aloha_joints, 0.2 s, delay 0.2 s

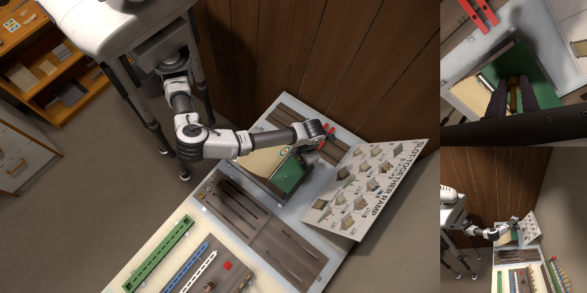R joints 32 110 -102 99 -71 76 168, 739 143 124, 0 0 -100, 96 -27 0, 21. Torso joints 646. Base. Camera 871 -258 1106, -35 20 -91, 67 74 -9
[0.566, 1.928, -1.775, 1.729, -1.238, 1.323, 2.928, 0.19, 0.646, 0.000, 0.000, 0.000]

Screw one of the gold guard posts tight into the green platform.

[0.566, 1.924, -1.769, 1.728, -1.241, 1.330, 2.872, 0.30, 0.646, 0.000, 0.000, 0.000]
